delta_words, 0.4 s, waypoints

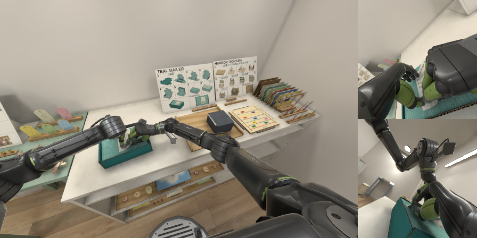R -233 474 335, -77 52 -36, -48 -85 -20, 0, tips 15 38 123, 16 58 125, 7 45 63, -10 43 56, -22 42 51. L -288 481 358, -17 98 -4, 50 5 -87, 56, tips 14 -11 124, 21 -82 125, 4 -82 125, -13 -82 122, -28 -84 110. Base. Camera 1405, 0 69 73, 100 0 0

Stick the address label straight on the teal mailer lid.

R right 3 away 2t502500500i500500500m500500501r500500500l500500500 L left 1 down 8 near 1 tipaway 0 close 2t507497501i500498500m500500499r500500500l500500500 B500500500
